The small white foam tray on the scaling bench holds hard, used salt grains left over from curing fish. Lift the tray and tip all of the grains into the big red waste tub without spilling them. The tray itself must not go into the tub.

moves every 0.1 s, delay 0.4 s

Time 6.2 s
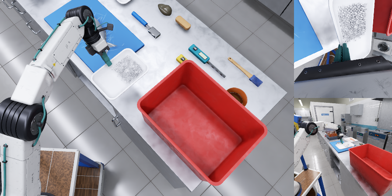C570 R459736378537584461557446438002

R515499491
R507500496
hold
R500499499500500499500
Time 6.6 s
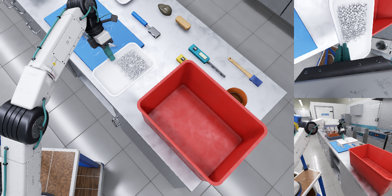C570 R466722374536584459556446437002

R500500499
hold
R501500500
R506499499501500499500
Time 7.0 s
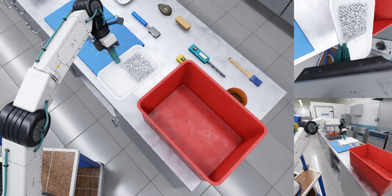C570 R470721371536584459556446437002

R514498498501501498500
R525497495502502497500
R536496493503502495500
R545495491504502494500
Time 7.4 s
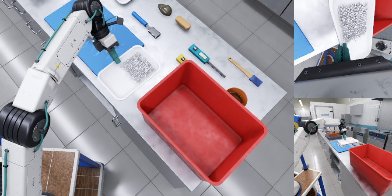C570 R471721371536584459556445437002

R549495490505503494500
R551494489505503493500
R551494489505503493500
R551494489505503493500
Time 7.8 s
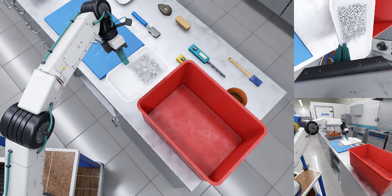C570 R482720369539583461552445434002

R551494489505503493500
R551494489505503493500
R551494488505503493500
R551493487506503492500
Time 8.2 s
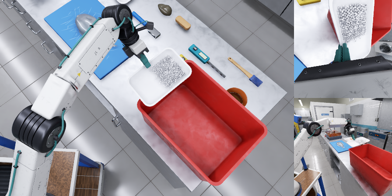C570 R504718364545582465543446428002

R550492486506503491500
R548490484507504488500
R546488482508505486500
R540487483509504485500
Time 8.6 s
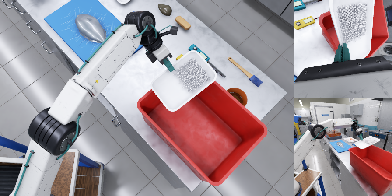C570 R527716359551580469534448422002

R534489486509503484500
R522487491509502484500
R511489496509501484500
R505488498509500484500
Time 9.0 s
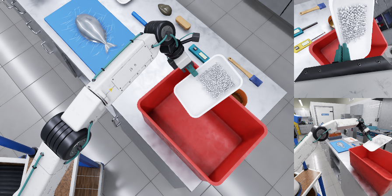C570 R549711351563573474521452415002

R503490498509500484500
R498490497509500484500
R493490496509500485500
R491490495508500485500
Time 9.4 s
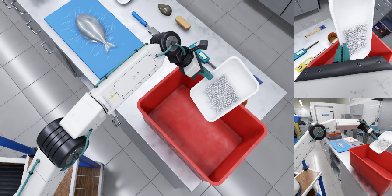C570 R560706347578560481507461408002

R490491494508500485500
R488492494509500485500
R487493493509500484500
R487493493508500484500
